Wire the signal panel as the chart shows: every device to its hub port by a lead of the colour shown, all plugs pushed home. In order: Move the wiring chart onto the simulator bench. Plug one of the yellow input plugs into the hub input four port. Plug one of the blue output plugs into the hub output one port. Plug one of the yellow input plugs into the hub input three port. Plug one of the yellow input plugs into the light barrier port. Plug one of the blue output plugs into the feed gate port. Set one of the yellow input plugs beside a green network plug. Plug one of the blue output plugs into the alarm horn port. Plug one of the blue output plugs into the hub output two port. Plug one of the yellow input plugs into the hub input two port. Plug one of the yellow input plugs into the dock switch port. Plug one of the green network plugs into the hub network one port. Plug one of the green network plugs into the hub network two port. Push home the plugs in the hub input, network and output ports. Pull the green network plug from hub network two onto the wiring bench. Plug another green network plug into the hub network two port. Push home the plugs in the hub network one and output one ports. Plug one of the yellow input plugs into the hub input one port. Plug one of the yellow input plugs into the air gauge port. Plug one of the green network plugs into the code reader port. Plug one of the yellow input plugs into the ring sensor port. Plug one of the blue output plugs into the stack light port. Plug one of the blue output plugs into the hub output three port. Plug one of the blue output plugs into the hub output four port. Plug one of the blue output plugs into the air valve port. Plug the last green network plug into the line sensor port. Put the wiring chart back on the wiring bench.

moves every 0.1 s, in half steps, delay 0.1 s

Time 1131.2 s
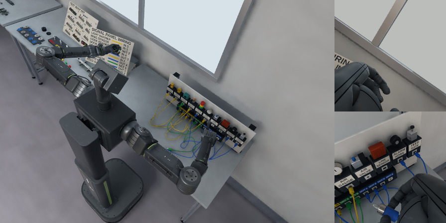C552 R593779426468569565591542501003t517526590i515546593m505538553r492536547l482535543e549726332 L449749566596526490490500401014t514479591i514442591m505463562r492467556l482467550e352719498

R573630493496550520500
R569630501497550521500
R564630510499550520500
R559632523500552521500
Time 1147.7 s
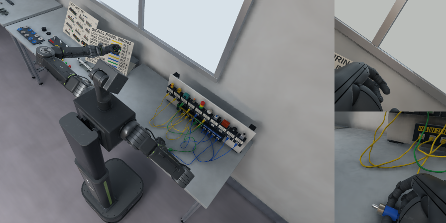C552 R519847442452581534552495585003t515526590i517547591m505537558r492534552l482533547e552769352 L449749566596526490490500401014t514479591i514442591m505463562r492467556l482467550e352719498

Ri501490495r500500498l500500498
hold
Rt501510496m500500498r500500498l500501498
hold
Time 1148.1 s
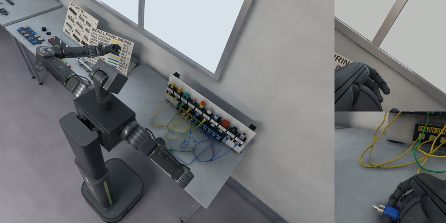C552 R519847442452581534552495585003t515526590i517547592m505537556r492534550l482534545e552769352 L449749566596526490490500401014t514479591i514442591m505463562r492467556l482467550e352719498

hold
R502482499t501511496i502489494m500501498r500501499l500501499
R503462497
R510428497498502501500t500509497i502491495r500501499
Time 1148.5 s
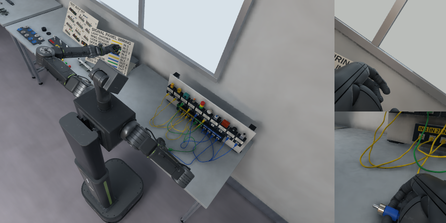C552 R519846442452581534552495585003t515527590i515547592m505538553r492534548l482535543e552769352 L449750566596526490490500401014t514479591i514442591m505463562r492467556l482467550e352719498

R518402493497506503500t500506498i501494497
R525400492491516508500r499501499
R528410492483526514500i501493496
R529424491477534520500t501508497i502492495
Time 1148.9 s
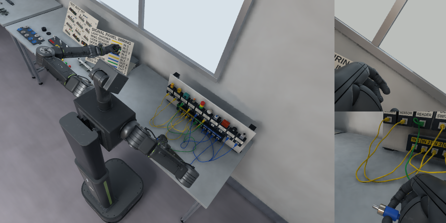C552 R522833441453581534556498583003t514526590i515547592m505538553r492535548l482535543e555760350 L449749566596526490490500401014t514479591i514442591m505463562r492467556l482467550e352719498

R529432491474538522500t501509497i502491495r500501499
R529434488476540524500t501510496i502490494
R531436487476540524500t502511495i502489493
R532436488477540525500
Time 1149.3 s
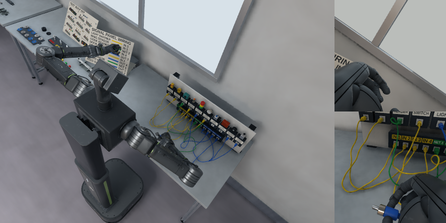C552 R527823440450580534571515569003t514527590i516547592m505538553r491536547l482535543e557751348 L449749566596526490490500401014t514479591i514442591m505463562r492467556l482467550e352719498

R532436488478540527500i502489494
R532438488481540530500
R534440487482542528500
R536444487484542530500
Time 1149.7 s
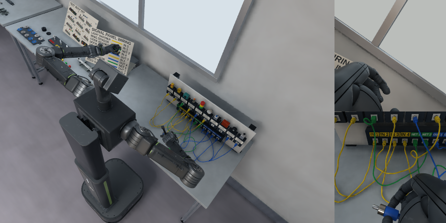C552 R532813439447576536580532550003t514527590i516547592m505538553r491536547l482535543e557744345 L449749566596526490490500401014t514479591i514442591m505463562r492467556l482467550e352719498

R541448486486542530500
R548452482489542528500
R557454480491546523500
R567460477496548520500
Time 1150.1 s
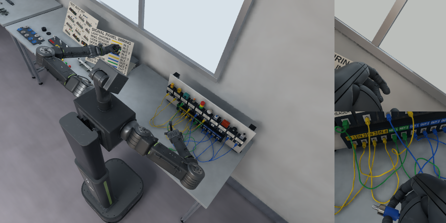C552 R538805437444571543583548529003t514527590i516547592m505538553r491536547l482535543e556739341 L449749566596526490490500401014t514479591i514442591m505463562r492467556l482467550e352719498

R574464476497550515500
R579470472499550514500
R581474472499552514500t502508497i501492495
R585476469499552514500t502505498i501495497
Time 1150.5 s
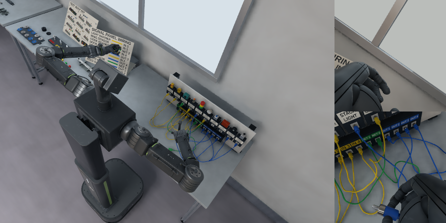C552 R550799434451567556583556506003t514527590i516547592m505538553r491536547l482535543e553734337 L449749566596526490490500401014t514479591i514442591m505463562r492467556l482467550e352719498

R586476471500552513500i501494497
R584478472503552513500t501507497i501493496
R584480475503552513500t501508497i502492496e490494485
R583486484503552513500t501509497i502491495e497502497
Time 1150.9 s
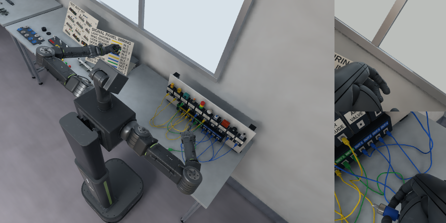C552 R563796430463564568577562484003t515526590i515547592m505538553r491536547l482535543e550731333 L449749566596526490490500401014t514479591i514442591m505463562r492467556l482467550e352719498

R587492494502550511500t501510496i502490494
R595508516501546510500t502511495i501489493
R608522539497542508500
R616538561492536507500e560548588
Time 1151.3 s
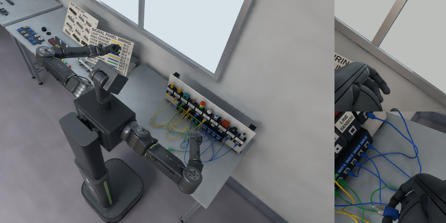C552 R577795430478561576566567466003t515527590i515547592m505538553r491536547l482535543e551732334 L449749566596526490490500401014t514479591i514442591m505463562r492467556l482467550e352719498

R615548575491534505500e563550607
R613554585491532505500e560550622
R606554586491530505500
R589546576494522502500
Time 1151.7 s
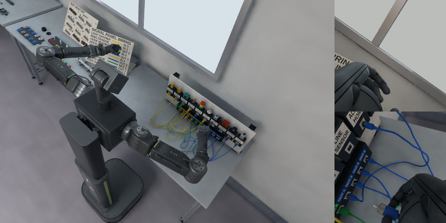C552 R596803441488563577556568453003t515527590i515547592m505538553r491536547l482535543e560739348 L449749566596526490490500401014t514479591i514442591m505463562r492467556l482467550e352719498

R570538563
R555532555
R545528549
R537524542499502498500
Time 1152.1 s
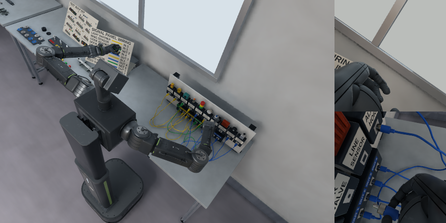C552 R607809451493565576552567447003t515527590i515547592m505538553r491536547l482535543e565745363 L449749566596526490490500401014t514479591i514442591m505463562r492467556l482467550e352718498

R527520535
R517514523
hold
Rt500507498i501492496
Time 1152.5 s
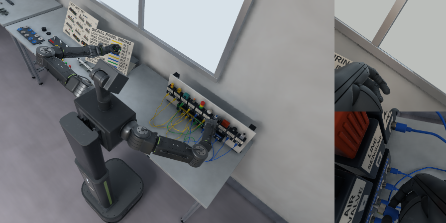C552 R612812456493565576552567447003t515527590i515547592m505538553r491536547l482535543e566748372 L449749566596526490490500401014t514479591i514442591m505463562r492467556l482467550e352718498

Rt500505499i501494497
hold
hold
Rr500500501
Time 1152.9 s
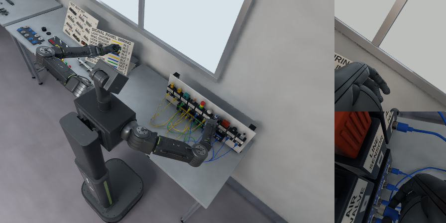C552 R612812457494565576552567447004t514526591i515547592m505538553r491536547l482535543e566748372 L449749566596526490490500401014t514479591i514442591m505463562r492467556l482467550e352718498

R499498498502500499500
R503500503503498497500
R507502505505496496500
R509502508
R509500511
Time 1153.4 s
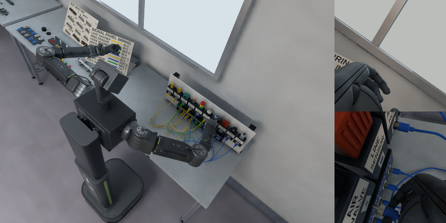C552 R612812457494564576553567448004t514526591i515547592m505538553r492536548l482535543e566748373 L449749566596526490490500401014t514479591i514442591m505463562r492467556l482467550e352718498

R509500511
R508498509
R505498506
hold
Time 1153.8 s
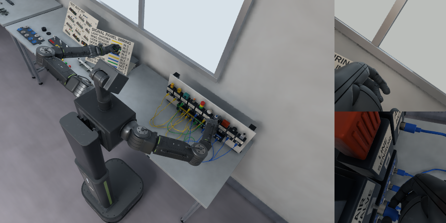C552 R614813459493564577554567449004t514526591i515547592m505538553r492536548l482535543e566749374 L449749566596526490490500401014t514479591i514442591m505463562r492467556l482467550e352718498

hold
Rt501507497
Rt502508496i502493496r500500499
Rt502509496i502492495
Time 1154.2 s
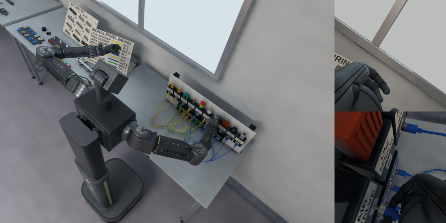C552 R614812459494564577554567449004t514526591i515547592m505538553r492536548l482535543e566749375 L449749566596526490490500401014t514479591i514442591m505463562r492467556l482467550e352718498

Rt502511495i502489494
R500494500497500503500t503515492i502485490
R500490500495498504500
R501490502t503515492
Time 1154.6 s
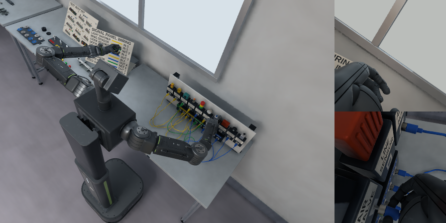C552 R614812459494564577554567449003t514527590i516547592m505538553r492536547l482535543e567749375 L449749566596526490490500401014t514479591i514442591m505463562r492467556l482467550e352718498

R503492503t502515493i503485490
R505492506498500501500
R505492509
R505494512
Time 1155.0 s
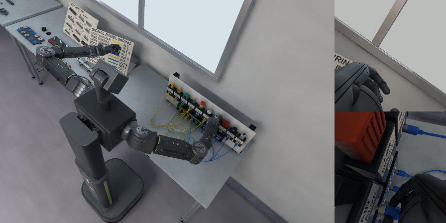C552 R615812459492565575553567448002t513528589i516547592m505538553r492536547l482535543e567749376 L449749566596526490490500401014t514479591i514442591m505463562r492467556l482467550e352718498

R506494513
R510494515
R510494515
hold
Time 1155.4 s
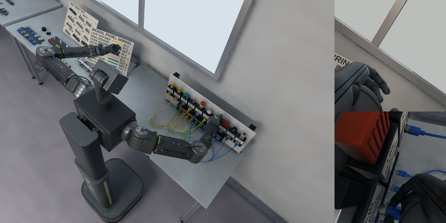C552 R615812460492566575552567447002t512528589i515547592m505538553r492536547l482535543e567749378 L449749565596526490490500401014t514479591i514442591m505463562r492467556l482467550e352719498

R505496512
hold
R504494507
hold
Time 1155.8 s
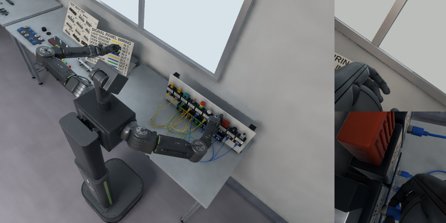C552 R616812461492566575552567447002t512528589i515548592m505538553r492536547l482535543e567749379 L449749565596526490490500401014t514479591i514442591m505463562r492467556l482467550e352719498

hold
R502496506
R503496503t504509496i502490493m500499502r500500501l500500501
R501496502t503500500i500501498m500498506r500499503l500499502
R502496499t503493502i499509499m500500507r500498507l501498506
Rt502492503i498510499m500500508r500499505l500499504
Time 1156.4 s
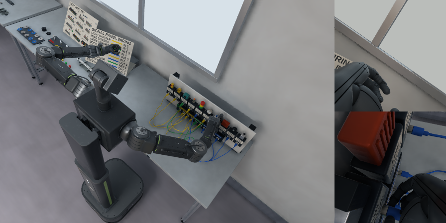C552 R616812461492565575552567447002t512528589i517549592m505537555r492536548l482535544e567749379 L449749566596526490490500401014t514479591i514442591m505463562r492467556l482467550e352719498

R499500496t501493501i498509499m500500507
Rt500497500i499504500r500500502l500500501
Rt500500499i499500500m500501505l500500501
Ri500499501
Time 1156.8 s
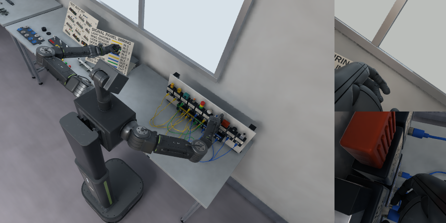C552 R617811461492565575553567448015t514520591i514559591m505536561r492534553l482534548e567749379 L449749566596526490490500401014t514479591i514442591m505463562r492467556l482467550e352719498

R497500497r500500501l500500501
R501488486m499500503
R502474469l501499501
R487464445e499470440
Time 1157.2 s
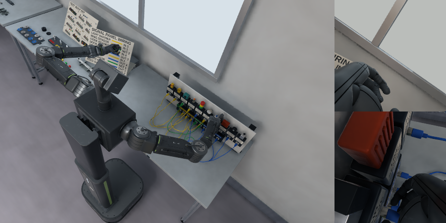C552 R616811460492565575553567448014t514521590i514558592m505537564r492534555l482534549e567749378 L449749566596526490490500401014t514479591i514442591m505463562r492467556l482467550e352719498

R467460425m500500499
R456466422
R457474432m501500498
R469484455
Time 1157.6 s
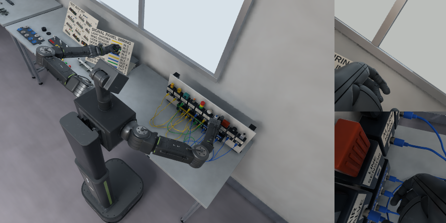C552 R613806451492565575553567447014t514521590i514558592m505537564r492534555l482533550e566744367 L449749566596526490489500401014t514479591i514442591m505463562r492467556l482467550e352718498

R482492476
Rm500500499
hold
hold
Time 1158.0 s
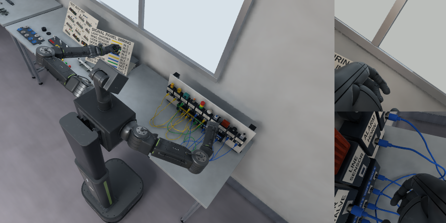C552 R610804446492565575553567447014t514521590i514558592m506537563r492534555l482533550e565743361 L449749566596526490490500401014t514479591i514442591m505463562r492467556l482467550e352719498

hold
hold
hold
R490492488497486497500
R480486477498470494500
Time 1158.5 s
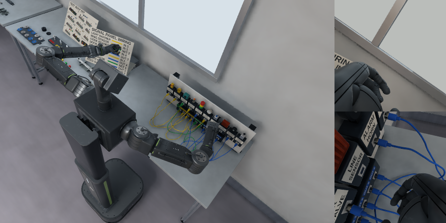C552 R610804446492565575553567448014t514521590i514558592m505537562r492534555l482533550e565743361 L449749566596526490490500401014t514479591i514442591m505463562r492467556l482467550e352718498

R471478467498458491500
R467476462499452490500
R465476462499450490500
R465476462499450490500
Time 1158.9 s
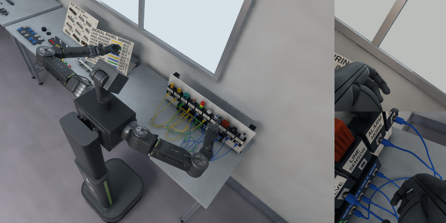C552 R605801442480567571565564459014t514521590i514558592m505537562r492534555l482533550e563741356 L449749566596526490490500401014t514479591i514442591m505463562r492467556l482467550e352718498

R463478463499450490500
R462482465501450489500
R458486467501448489500
R458488470502448490500
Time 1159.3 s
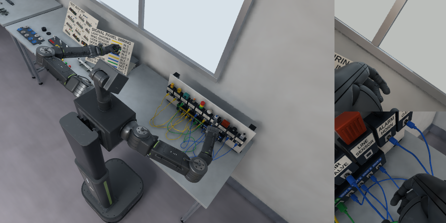C552 R599798436466569564577559477014t514521590i514558592m505537562r492534555l482533550e560738349 L449749566596526490490500401014t514479591i514442591m505463562r492467556l482467550e352718498

R457492474502448490500
R455496475502450490500
R452502478505450490500
R449504481505450490500
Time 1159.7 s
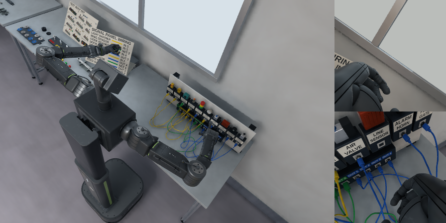C552 R592797432454571554584555500014t514521590i514558592m505537562r492534555l482533550e558736344 L449749566596526490490500401014t514479591i514442591m505463562r492467556l482467550e352719498

R449508483506450492500
R447512485506448492500
R447514485506448492500
R446514486506448492500
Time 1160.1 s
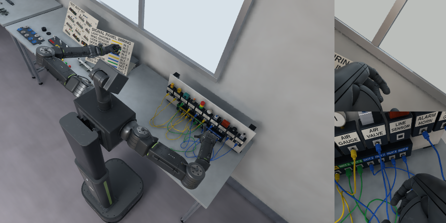C552 R584798429444572542583550524014t514521590i514558592m505537562r492534555l482533550e556735340 L449749566596526490490500401014t514479591i514442591m505463562r492467556l482467550e352719498

R447516488508450493500
R450518488509450492500
R451522489510450494500
R452526491510450494500
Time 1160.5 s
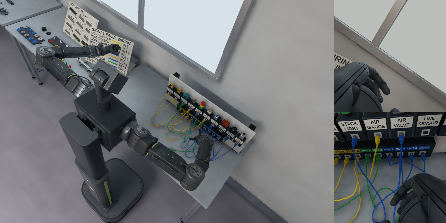C552 R576801427438573529576546547014t514521590i514558592m505537562r492534555l482533550e555735339 L449749566596526490490500401014t514479591i514442591m505463562r492467556l482467550e352719498

R454532492512452490500
R455536494517454486500
R456542495520458483500
R459546496523458480500
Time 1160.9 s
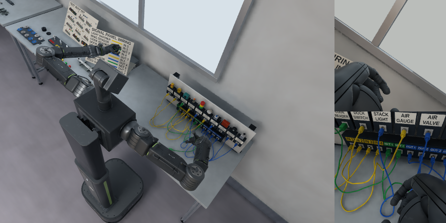C552 R569806426436575518563538567014t514521590i514558592m505537562r492534555l482533550e555735339 L449749566596526490490500401014t514479591i514442591m505463562r492467556l482467550e352719498

R461550497524460482500
R463552497527460482500
R465556499528460484500
R467558499529460485500
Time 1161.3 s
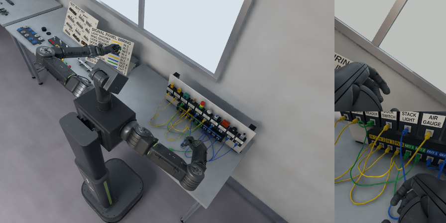C552 R564814426440579515550523584014t514521590i514558592m505537562r492534555l482533550e555737339 L449749566596526490490500401014t514479591i514442591m505463562r492467556l482467550e352719498

R469558498528460486500
R472562498529460488500
R476578500523468490500e513544534
R479594500518476493500e512560542
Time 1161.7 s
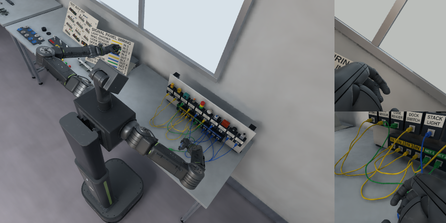C552 R559823426442580514532507595014t514521590i514558592m505537562r492534555l482533550e556741342 L449749566596526490490500401014t514479591i514442591m505463562r492467556l482467550e352719498

R486596499512486495500e506564537
R492588499e499562530
R495560497
hold
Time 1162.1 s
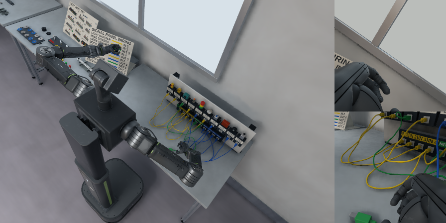C552 R557837426442580514524500597014t514521590i514558592m505537562r492534555l482533550e558750348 L449749566596526490490500401014t514479591i514442591m505463562r492467556l482467550e352719498

hold
hold
hold
hold
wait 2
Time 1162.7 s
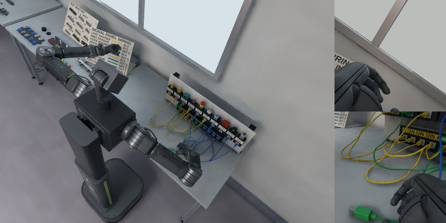C552 R557840426443581514524500597014t514521590i514558592m505537562r492534555l482533550e557753349 L449749566596526490490500401014t514479591i514442591m505463562r492467556l482467550e352719498

R497500503 B500499500
R494500505 B500497500
R490500506 B500494500
R487500509 B500492500
R482500513 B500490500
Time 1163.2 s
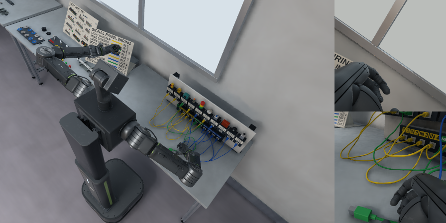C552 R557840426443581514524500597014t514521590i514558592m505537562r492534555l482533550e558754348 L449750565596526490490500401014t514479591i514442591m505463562r492467556l482467550e353719497

R477500517 B500489500
R473498521 B501487500
R470498523 B501485500
R468498525 B500484500
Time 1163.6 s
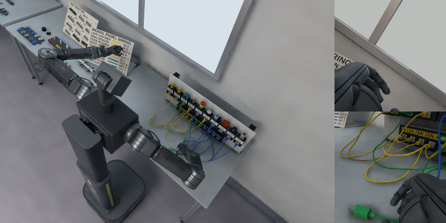C552 R558840425443581514524500597014t514521590i514558592m505537562r492534555l482533550e562754346 L453749562596526490490500401014t514479591i514442591m505463562r492467556l482467550e356719495

R468500525 B500484500
R466498524 B500484500
R464498526 B501483501
R465498527 B500484501
